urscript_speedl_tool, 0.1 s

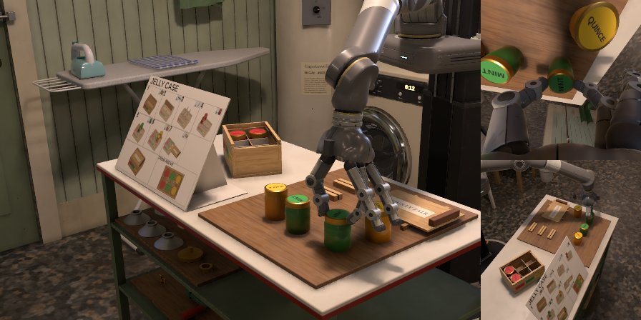R 180 513 1132, -10 98 -14, 73 -2 -68, 45, tips 0 -36 175, 30 113 166, 0 33 178, -30 112 167. Base. Camera 610, -1 33 94, 100 4 0

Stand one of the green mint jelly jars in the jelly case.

speedl(in_tool([-0.014, -0.013, -0.151, 0.00, 0.00, 0.00]), a=5)
rq_move(203)
set_thumb([0.000, 0.000, 0.000])
set_index([0.000, -0.023, 0.018])
set_middle([0.000, 0.000, 0.000])
set_ring([0.000, 0.000, 0.000])
set_base([0.000, 0.000, 0.00])
